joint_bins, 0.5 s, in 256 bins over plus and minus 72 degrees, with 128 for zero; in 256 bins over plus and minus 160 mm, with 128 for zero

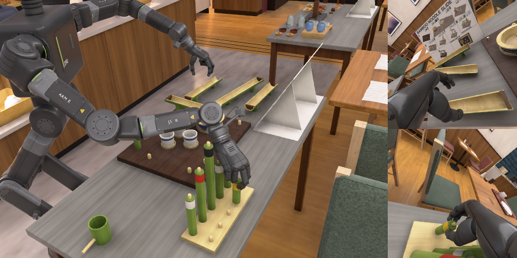R joints 54 24 -37 53 9 -79 68, 642 -377 105, 0 0 -100, 58 -81 -1, 19, tips 15 30 124, 24 63 126, 6 65 125, -10 40 61, -21 40 55. L joints 91 63 -114 88 76 -30 22, 539 377 137, 0 0 -100, -98 21 0, 60, tips 15 -9 125, 23 -84 125, 7 -85 126, -10 -40 66, -21 -39 59. Torso joints 326. Base. Camera 566 -1156 801, -5 84 -54, 100 1 -6

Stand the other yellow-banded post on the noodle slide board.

139 130 131 139 132 111 117 11 128 128 128 128 128 128 128 128 128 128 129 125 128 129 126 128 128 128 128 128 128 128 160 128 128 128 128 128 128 128 128 128 128 128 128 128 128 128 128 128 128 128
